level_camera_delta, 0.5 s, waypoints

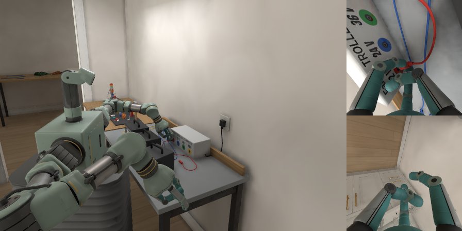R 25 469 578, 56 82 11, 80 -57 15, 31, tips 0 29 102, 19 10 146, -18 10 147. L -14 638 1424, 50 87 -1, -77 44 -45, 18, tips 0 -28 102, 8 1 141, -14 6 142. Base. Camera 685, 0 31 95, 100 -1 0

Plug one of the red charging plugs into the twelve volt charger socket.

R500500500500500499499t500500500i499500499m500500500 L506501506500500500499t500500500i478502486m520498491 B500500500
